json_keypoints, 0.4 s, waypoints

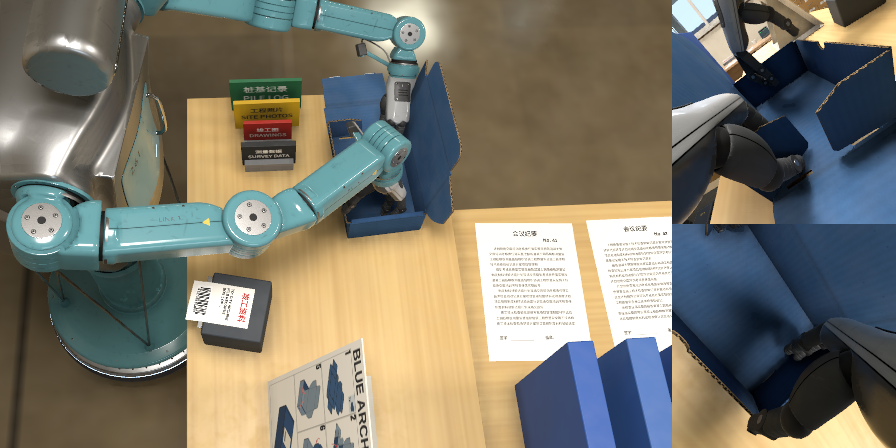R 554 -1 71, -46 -33 -82, 80 26 -55, 87, tips 18 6 124, 21 106 124, 4 110 125. L 585 206 16, -13 -24 -96, -23 95 -20, 0, tips 22 -42 122, 20 -55 126, 4 -49 122. Base. Camera 476 -663 1453, 2 41 -91, 99 10 6
{"right": {"points": [609.2, 38.2, 169.8, 511.3, -14.6, 100.1, 596.0, 12.9, 41.7], "thumb": [18.2, 6.3, 124.5], "index": [21.2, 105.9, 124.2], "middle": [4.3, 109.8, 125.4]}, "left": {"points": [600.0, 234.5, 131.3, 582.3, 215.5, 13.7, 587.0, 196.5, 17.7], "thumb": [22.4, -42.5, 122.1], "index": [19.7, -54.7, 126.4], "middle": [4.4, -48.6, 121.7]}, "base": [0.0, 0.0, 0.000]}

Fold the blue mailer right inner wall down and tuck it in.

{"right": {"points": [600.2, 47.4, 183.2, 529.0, -16.0, 100.1, 591.4, 15.0, 61.3], "thumb": [14.6, 21.5, 124.6], "index": [21.2, 94.4, 125.3], "middle": [4.3, 94.0, 125.5]}, "left": {"points": [597.0, 236.4, 111.5, 575.3, 220.2, -5.8, 580.0, 201.0, -2.4], "thumb": [16.8, -50.9, 119.4], "index": [19.6, -41.0, 121.2], "middle": [4.4, -47.8, 123.7]}, "base": [0.0, -0.1, 0.000]}
